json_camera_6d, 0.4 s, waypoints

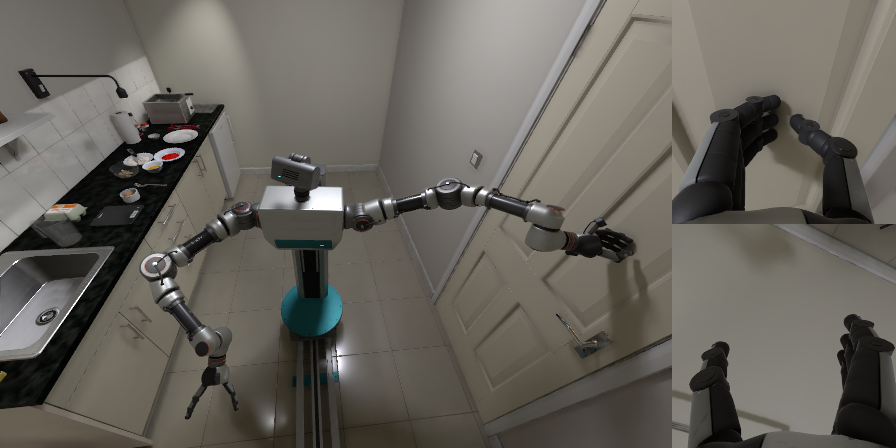R -435 651 907, -3 99 -12, 86 9 50, 126, tips 0 -76 145, 23 74 146, 0 74 146, -23 74 147. L 880 75 787, 99 14 -10, -17 67 -72, 12, tips 0 16 145, 23 -13 146, 0 -14 146, -23 -14 146. Base. Camera 1910, 3 -73 -68
{"right": {"position": [-0.435, 0.651, 0.907], "rotation": [-0.509, 0.091, 0.856, 0.860, 0.090, 0.502], "gripper": 0.126, "thumb": [0.000, -0.076, 0.145], "index": [0.023, 0.074, 0.146], "middle": [0.000, 0.074, 0.146], "ring": [-0.023, 0.074, 0.147]}, "left": {"position": [0.880, 0.075, 0.787], "rotation": [0.028, -0.729, -0.684, -0.170, 0.670, -0.722], "gripper": 0.012, "thumb": [0.000, 0.016, 0.145], "index": [0.023, -0.013, 0.146], "middle": [0.000, -0.014, 0.146], "ring": [-0.023, -0.014, 0.146]}, "base": [0.000, 0.000, 0.000]}

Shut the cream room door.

{"right": {"position": [-0.434, 0.651, 0.906], "rotation": [-0.508, 0.100, 0.856, 0.861, 0.094, 0.500], "gripper": 0.126, "thumb": [0.000, -0.076, 0.145], "index": [0.023, 0.074, 0.146], "middle": [0.000, 0.074, 0.146], "ring": [-0.023, 0.074, 0.146]}, "left": {"position": [0.904, 0.074, 0.789], "rotation": [0.026, -0.731, -0.682, -0.171, 0.669, -0.724], "gripper": 0.013, "thumb": [0.000, 0.016, 0.144], "index": [0.023, -0.014, 0.147], "middle": [0.000, -0.015, 0.147], "ring": [-0.023, -0.015, 0.147]}, "base": [0.000, 0.000, 0.000]}
